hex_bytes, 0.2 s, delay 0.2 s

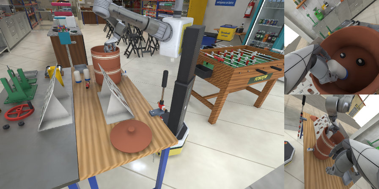R -228 292 1573, 0 100 0, -30 0 -95, 36, tips 14 25 134, 25 77 136, 6 77 136, -11 43 71. L -267 393 1251, 0 100 -1, 93 0 38, 28, tips 14 -20 134, 16 -81 135, 7 -49 67, -11 -46 60. Base. Camera 1481, 2 54 84, 100 -4 0

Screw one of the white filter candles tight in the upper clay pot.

7FE806800800800800A698008008008008008008008008008008008007F47FC8048057F8CDAE00800800800800800800800800800800800800800800800
